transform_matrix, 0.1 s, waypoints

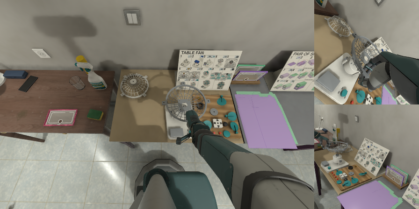R 108 429 244, 13 6 -99, -4 100 5, 22, tips 16 27 124, 22 63 126, 5 64 126. Base. Head 90 65. Camera -60 234 884, 0 42 -91, 100 0 0
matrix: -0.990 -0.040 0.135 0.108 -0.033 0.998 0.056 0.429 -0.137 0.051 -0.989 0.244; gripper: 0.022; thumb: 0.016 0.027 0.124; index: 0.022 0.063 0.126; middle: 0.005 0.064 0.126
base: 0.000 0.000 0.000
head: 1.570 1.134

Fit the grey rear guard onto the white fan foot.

matrix: -0.990 -0.042 0.135 0.108 -0.034 0.998 0.059 0.429 -0.137 0.054 -0.989 0.224; gripper: 0.008; thumb: 0.019 0.057 0.113; index: 0.020 0.042 0.117; middle: 0.004 0.053 0.121
base: 0.000 0.000 0.001
head: 1.565 1.134
